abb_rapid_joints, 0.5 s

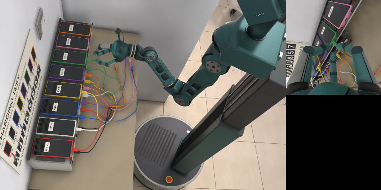R joints 7 0 128 -134 39 -34, 557 51 170, 78 31 -55, -52 -18 -84, 21, tips 0 -19 152, 16 9 152, -16 9 152. Torso joints 663. Base. Camera 205 733 1228, 7 -49 -87, -89 -41 17
MoveAbsJ [6.9,-0.3,127.7,-133.7,39.5,-34.4], vmax, fine, tool0;
g_MoveTo 20.8;
Set_thumb [0.0,-18.5,152.3];
Set_index [16.2,9.3,152.3];
Set_middle [-16.4,9.5,152.5];
Set_torso [663.3];
Set_base [0.0,0.0,0.0];

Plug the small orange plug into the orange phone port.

MoveAbsJ [-0.2,-10.9,126.2,-132.0,6.2,-44.7], vmax, fine, tool0;
Set_thumb [0.0,-18.5,152.0];
Set_index [17.0,10.1,153.0];
Set_middle [-16.9,10.0,152.3];
Set_base [-0.1,0.0,0.0];
